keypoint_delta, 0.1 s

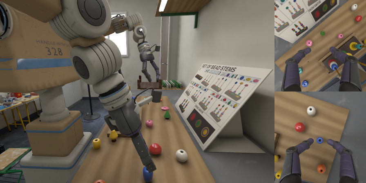R 19 220 250, 38 92 7, 20 -1 -98, 37, tips 0 -27 146, 0 27 147. L 82 99 643, 29 92 -26, -65 -1 -76, 53, tips 0 35 146, 0 -35 147. Base. Camera 300, -1 25 97, 100 2 0

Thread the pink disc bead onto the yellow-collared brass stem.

R500500500t500501500i500500500 L541539522502500497505499506t500499500i500500500 B500500500
